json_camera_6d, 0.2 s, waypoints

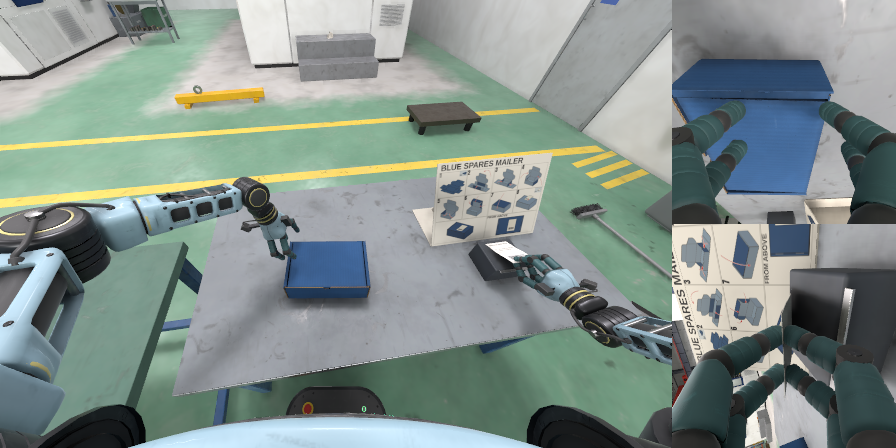R 555 108 663, -13 -49 86, 5 87 50, 0, tips 19 -5 130, 19 6 130, -19 7 130, -19 -4 131. L -144 65 690, 26 62 74, -1 -76 64, 56, tips 19 35 131, 19 -38 131, -19 -40 131, -19 58 131. Base. Head 0 50. Camera 702, 0 -64 -77
{"right": {"position": [0.555, 0.108, 0.663], "rotation": [0.990, -0.106, 0.092, 0.047, 0.866, 0.498], "gripper": 0.000, "thumb": [0.019, -0.005, 0.130], "index": [0.019, 0.006, 0.130], "middle": [-0.019, 0.007, 0.130], "ring": [-0.019, -0.004, 0.131]}, "left": {"position": [-0.144, 0.065, 0.690], "rotation": [-0.967, 0.171, 0.190, -0.009, -0.765, 0.644], "gripper": 0.056, "thumb": [0.019, 0.035, 0.131], "index": [0.019, -0.038, 0.131], "middle": [-0.019, -0.040, 0.131], "ring": [-0.019, 0.058, 0.131]}, "base": [0.000, 0.000, 0.000], "head": [0.001, 0.872]}

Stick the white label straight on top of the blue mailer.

{"right": {"position": [0.550, 0.072, 0.649], "rotation": [0.990, -0.105, 0.092, 0.054, 0.895, 0.443], "gripper": 0.000, "thumb": [0.019, 0.006, 0.125], "index": [0.019, -0.011, 0.121], "middle": [-0.019, -0.011, 0.121], "ring": [-0.019, 0.015, 0.120]}, "left": {"position": [-0.144, 0.065, 0.689], "rotation": [-0.967, 0.171, 0.190, -0.009, -0.765, 0.644], "gripper": 0.047, "thumb": [0.019, 0.030, 0.131], "index": [0.019, -0.033, 0.131], "middle": [-0.019, -0.035, 0.131], "ring": [-0.019, 0.059, 0.131]}, "base": [0.000, 0.000, -0.001], "head": [0.002, 0.872]}
